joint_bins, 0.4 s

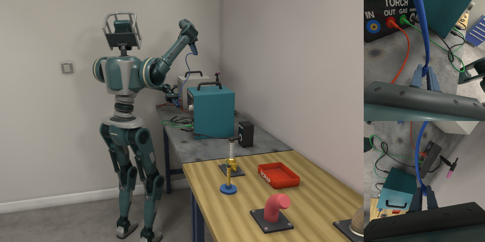R joints 145 30 -121 82 114 -109 132, 462 -260 1346, 8 -36 -93, 99 -6 11, 12. L joints 67 13 -91 63 135 -59 99, 446 -102 949, -37 -78 -51, -93 36 13, 13. Torso joints 483. Base. Camera -1248 -1305 1487, 78 54 -30, 56 -83 -3

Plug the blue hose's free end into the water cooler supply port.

120 136 123 156 120 152 124 0 142 128 124 130 110 112 97 1 127 128 128 128
